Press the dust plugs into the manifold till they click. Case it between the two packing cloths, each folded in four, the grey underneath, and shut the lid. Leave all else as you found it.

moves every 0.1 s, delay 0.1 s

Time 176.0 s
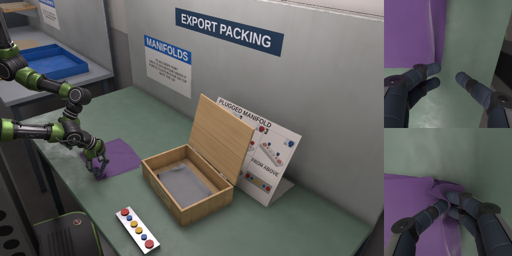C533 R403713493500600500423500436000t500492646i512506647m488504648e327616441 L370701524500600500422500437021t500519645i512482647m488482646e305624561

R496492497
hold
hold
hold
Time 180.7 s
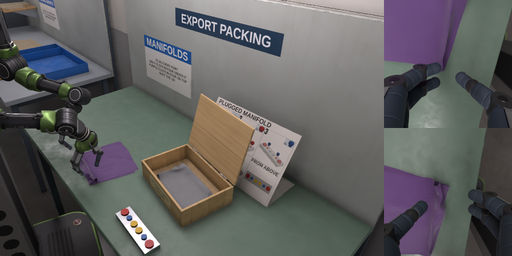C533 R401698481490599488435484425063t500459646i512540647m488539647e315612447 L370701524500600500422500437021t500519645i512482647m488482646e305624561

R555502468487501507500
R549500458490500505500
R543498450494501503500t500499500
R540496447498502500500
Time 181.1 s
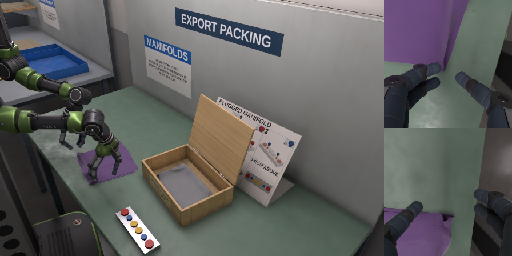C533 R421698467481595474436468430073t500454646i512545647m488545646e336621459 L370701524500600500422500437021t500519645i512482647m488482646e305624561

R538495445502503497500
R538495445505504495500
R539495445507505493500
R539495446508506491500
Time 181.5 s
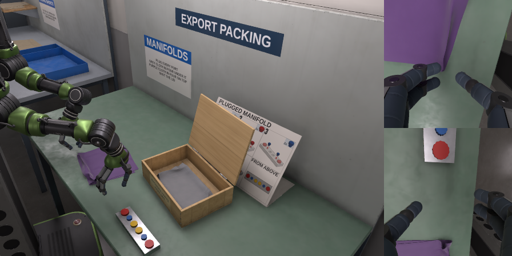C533 R434697449484597479432474431074t500454646i512545647m488545646e347623464 L370701524500600500422500437021t500519645i512482647m488482646e305624561

R539494446509506491500
R538495447510507490500
R537495450511507491500
R533498455510506492500
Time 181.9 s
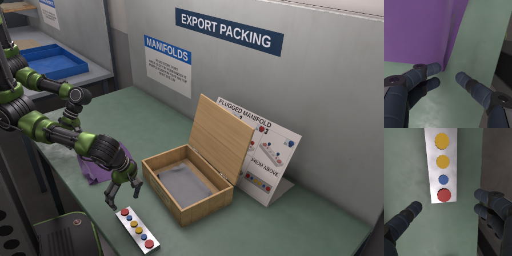C533 R447696432493599492425490435074t500454646i512545647m488545646e360624460 L370701524500600500422500437021t500519645i512482647m488482646e305624561

R526503464508505493500
R518508474506504495500
R510508485
hold
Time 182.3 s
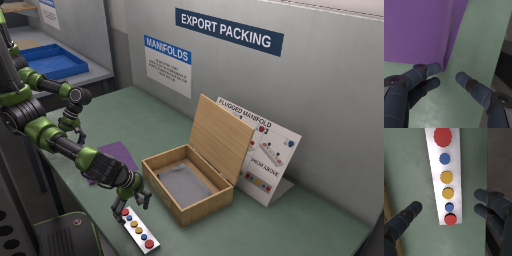C533 R455698422499600500421499438074t500454646i512545647m488545646e369623455 L370701523500600500422500437021t500519645i512482647m488482646e305624561

hold
hold
hold
hold
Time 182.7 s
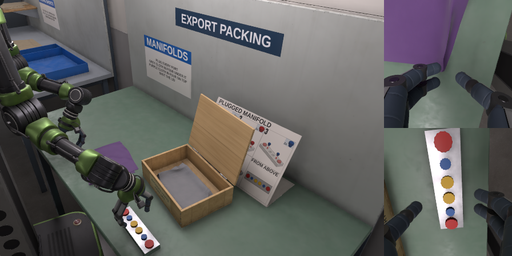C533 R455698421500600500421500438074t500454646i512545647m488545646e370623454 L370701524500600500422500437021t500519645i512482647m488482646e305624561

hold
hold
R499498501
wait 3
R498512500
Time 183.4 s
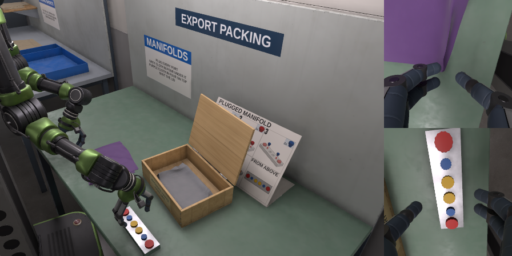C533 R455698421500600500421500438074t500454646i512545647m488545646e370623454 L370701524500600500422500437021t500519645i512482647m488482646e305624561

R497525499
R497535499
R498537499500500499500
R498533500
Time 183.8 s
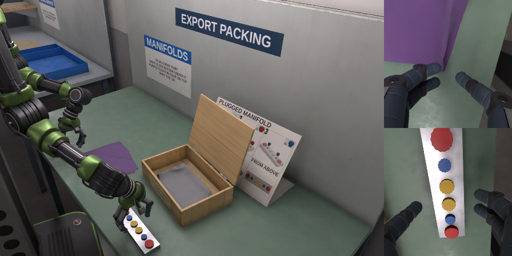C533 R455708421499600500421500438074t500454646i512545647m488545646e372622453 L370701524500600500422500437021t500519645i512482647m488482646e305624561

R499526500
R498516501
hold
R499502500
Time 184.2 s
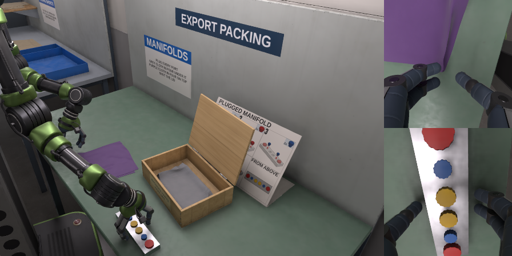C533 R455715421500600500421500438074t500454646i512545647m488545646e375622451 L370701523500600500422500437021t500519645i512482647m488482646e305624561

hold
hold
hold
Rt500508500i500492500m500491500
Rt500512500i500488500m500488500
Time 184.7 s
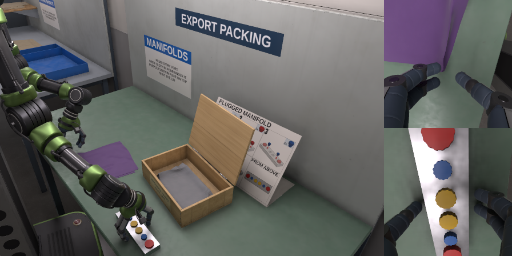C533 R455716421500600500421500438074t500454646i512545647m488545646e375622451 L370701524500600500422500437021t500519645i512482647m488482646e305624561

Rt500512500i500488500m500488500
Rt500502500i500498500m500498500
Rt500509498i500494499m500494499
Rt500518495i500487497m500487497
Rt500525493i500482496m500482496
hold
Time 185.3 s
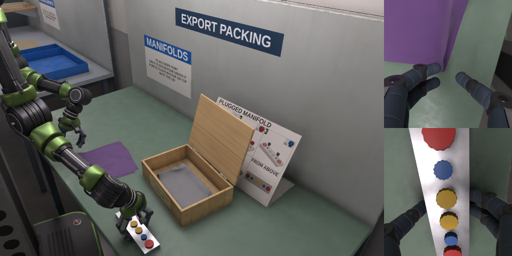C533 R455716421500600500421500438052t500465645i512534646m488534646e375622451 L370701524500600500422500437021t500519645i512482647m488482646e305624561

R498493500t500524493i500480496m500480496
R498485500
R501473503
R504461507
R509453516
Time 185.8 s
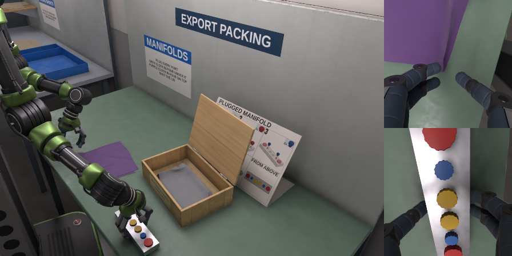C533 R455711421500600500421500438052t500466645i512535647m488535646e372622453 L370701523500600500422500437021t500519645i512482647m488482646e305624561

R514452526
R520455534
R522460539500501500500
R525463541
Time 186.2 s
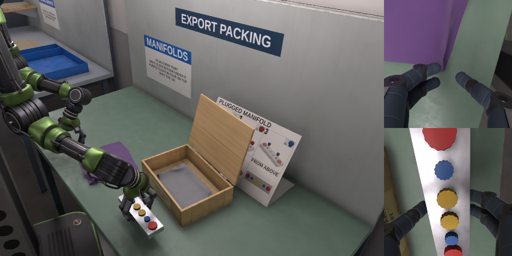C533 R459698428500600500421500438052t500466645i512535647m488535646e370623455 L370701524500600500422500437021t500519645i512482647m488482646e305624561

R526466542500502500500
R528469543500502499500
R529472545500503499500
R531477546500503499500
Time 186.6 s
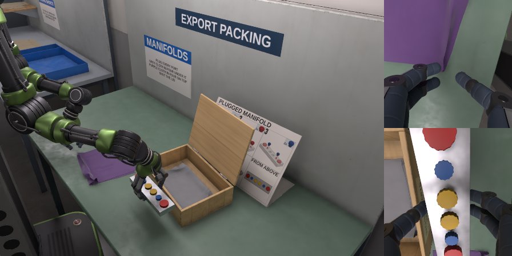C533 R470687443500600499420500440052t500466645i512535647m488535646e374622457 L370701523500600500422500437021t500519645i512482647m488482646e305624561

R533484546500504499500
R535489546500504499500
R535494546501504499500
R533496543501503500500
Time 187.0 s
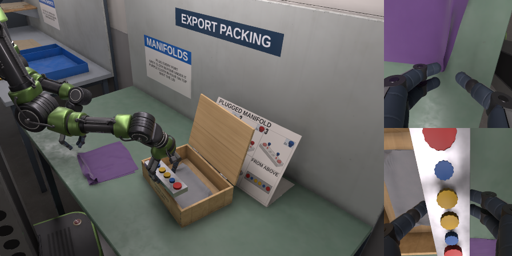C533 R480682456500600499418500443052t500466645i512535647m488535646e380621459 L370701524500600500422500437021t500519645i512482647m488482646e305624561

R530498539
R525501533500501500500
R518505525500501500500
R511506516
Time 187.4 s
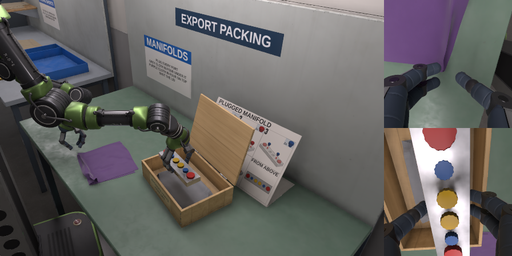C533 R492683471500600500416500445052t500466645i512535647m488535646e392618462 L370701524500600500422500437021t500519645i512482647m488482646e304624561

hold
hold
R499497501
hold
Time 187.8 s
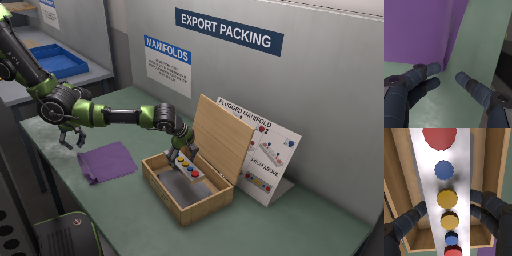C533 R494685473500600500416499446052t500466645i512535647m488535646e394617462 L370701524500600500422500437021t500519645i512482647m488482646e304624561

hold
hold
R499513501
R499529501
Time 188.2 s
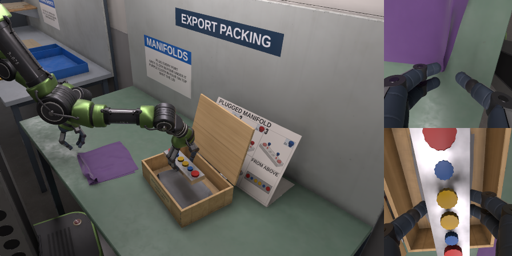C533 R495685473500600500416500446052t500466645i512535647m488535646e394617462 L370701524500600500422500437021t500519645i512482647m488482646e304624561

R498543500
R499546500
R498545500
R498540500
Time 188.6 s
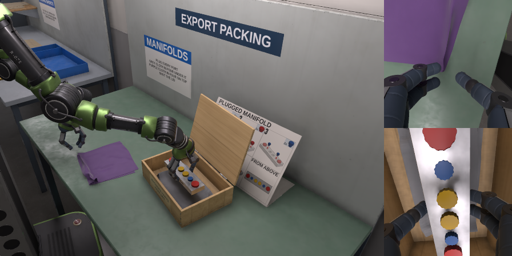C533 R495702473500600500416499446052t500466645i512535647m488535647e399614462 L370701524500600500422500437021t500519645i512482647m488482646e305624561

R498532500
R498523500
R498512500
hold
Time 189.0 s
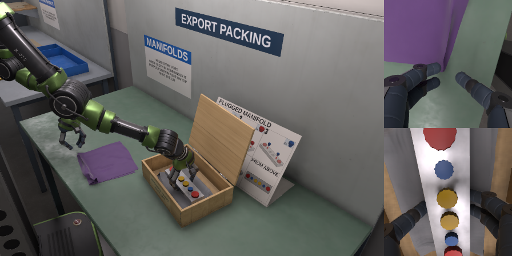C533 R494712473500600500416500446052t500466645i512535647m488535647e405611463 L370701524500600500422500437021t500519645i512482647m488482646e304624561

hold
R498498501
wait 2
R499499500t500519496i500483496m500483496
Rt500507499i500494499m500493499
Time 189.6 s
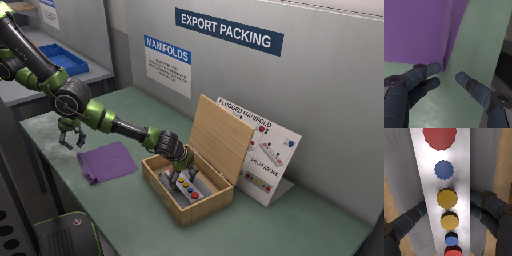C533 R495712473500600500416500446052t500466645i512535647m488535646e406611463 L370701524500600500422500437021t500519645i512482647m488482646e305624561

R498499500t500499500i500501500m500501500
Rt500498500i500502500m500502500
Rt500497500i500503500m500503500
Rt500497500i500504500m500504500
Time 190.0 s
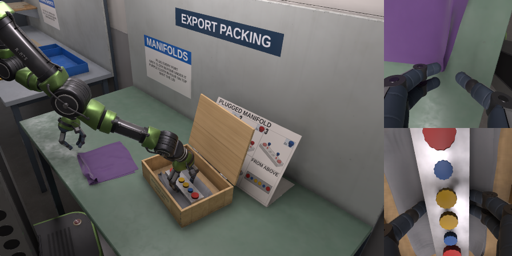C533 R495712473500600500416500446057t500462645i512536647m488536646e406611463 L370701524500600500422500437021t500519645i512482647m488482646e305624561

Rt500494500i500506500m500506500
hold
hold
hold
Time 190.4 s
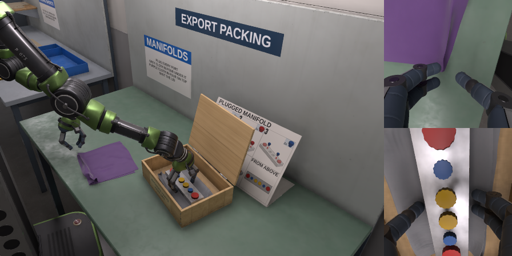C533 R494712473500600500416500446068t500457645i512542647m488542646e406611463 L370701524500600500422500437021t500519645i512482647m488482646e305624561

R499497501
R499488501
R499476501
R499460500
R498448500
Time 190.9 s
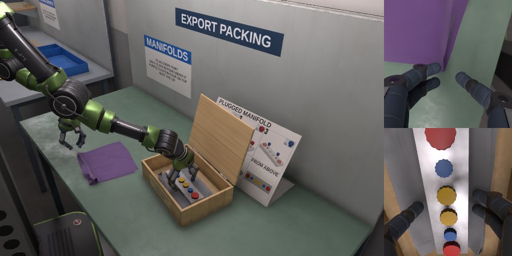C533 R495709474500600500416500446069t500456645i512542647m488542646e403612463 L370701524500600500422500437021t500519645i512482647m488482646e305624561

R498443500
R498446500
R498462500
R498479500
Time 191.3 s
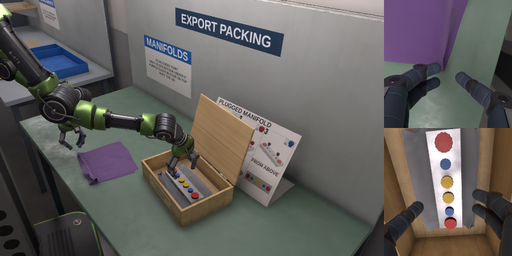C533 R495692474500600500416500446069t500456645i512542647m488542646e395616462 L370701524500600500422500437021t500519645i512482647m488482646e305624561

hold
hold
hold
R492499506500495500500t500504500i500497500m500497500 L499499499500496500500t500504500i500496500m500496500
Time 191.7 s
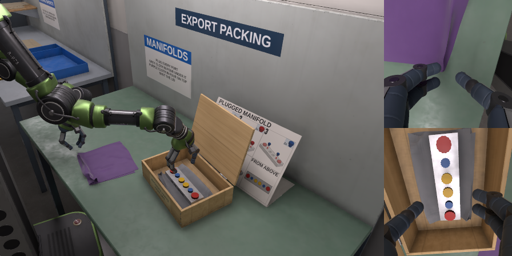C533 R494687473500600500416500446069t500456645i512542647m488542646e394617462 L370701524500600500422500437021t500519645i512482647m488482646e305624561

R485498512500490500500t500506500i500495500m500495500 L499499499500491500500t500512500i500488500m500488500
R476499518500484500500 L500499498500485500500t500515500i500485500m500485500
R469498523501480500500t500505500i500495500m500495500 L500499498500481499500
R466498525501477500500t500501500i500499500m500499500 L500499498500479499500i500493500
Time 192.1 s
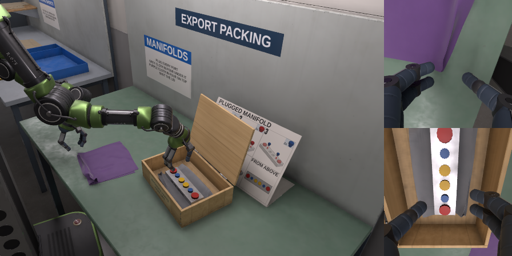C533 R488687478500600500425500434059t500462645i512538647m488537646e389618463 L371701523500600500432500427047t500533645i512469647m488469646e303624562

R464498527500476500500t500507499i500495499m500495499 L499499497500478499500
R463497528500476500500t500502500i500497500m500497500 L500499497500478500500
R462497528500476500500t500506500i500495500m500495500 L500498496499477500500
R461496528501476500500t500499501i500499501m500500501 L500498496499477500500
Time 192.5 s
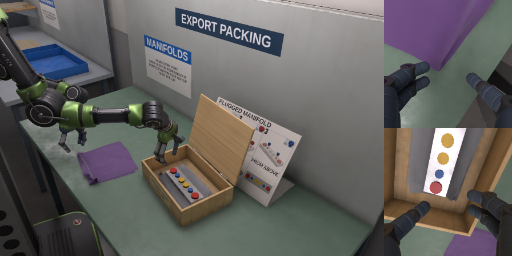C533 R477686488500600499446500416050t500466645i512534646m488534646e381621464 L371701522500600500453500412051t500535645i512466647m488467646e300623563

R460496528501476500500 L500498495500477500500
R459495529501475500500i500501500m500501500 L501498494500478499500
R458496529500475500500 L501497493500478499500
R457497529500475501500 L502497492500477499500
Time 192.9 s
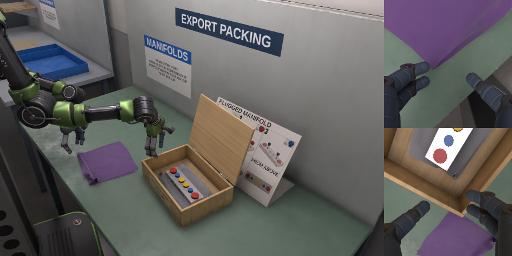C533 R464685497501600500472500404051t500465646i512534647m488534647e373623465 L371700520500600500477500403052t500535645i512466647m488467646e296623564

R457499529500476501500 L504496491500477499500
R456501529500476501500 L507494489500477500500
R455503529501476500500 L510492488500477500500
R454505528501476500500 L514491486500477500500
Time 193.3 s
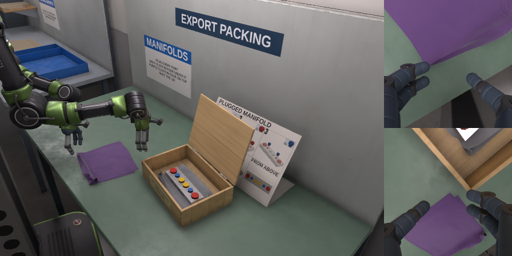C533 R451685506500600500496500400052t500465646i512534647m488534646e369623465 L373699517500600500501500400052t500535645i512466647m488467646e295623565

R453507528500476500500 L518490485500478499500
R453508528500476500500 L522488484500478499500
R453509527500476501500 L524487483500478499500
R456510526500477501500 L524487483499479500500
